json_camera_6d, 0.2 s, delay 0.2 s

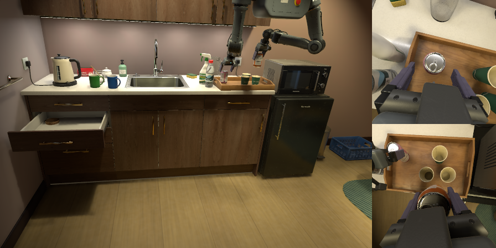R 595 -547 1999, -20 72 66, 90 -14 42, 67. L 354 -478 2135, -17 57 80, 97 -5 24, 94. Base. Camera 1431, 4 -92 -39
{"right": {"position": [0.595, -0.547, 1.999], "rotation": [-0.395, -0.680, 0.618, 0.896, -0.138, 0.422], "gripper": 0.067}, "left": {"position": [0.354, -0.478, 2.135], "rotation": [-0.176, -0.819, 0.546, 0.970, -0.051, 0.236], "gripper": 0.094}, "base": [0.000, 0.000, 0.000]}

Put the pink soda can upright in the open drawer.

{"right": {"position": [0.595, -0.548, 1.999], "rotation": [-0.395, -0.680, 0.618, 0.896, -0.137, 0.422], "gripper": 0.063}, "left": {"position": [0.346, -0.449, 2.178], "rotation": [-0.172, -0.819, 0.548, 0.973, -0.055, 0.223], "gripper": 0.094}, "base": [0.000, 0.000, 0.000]}
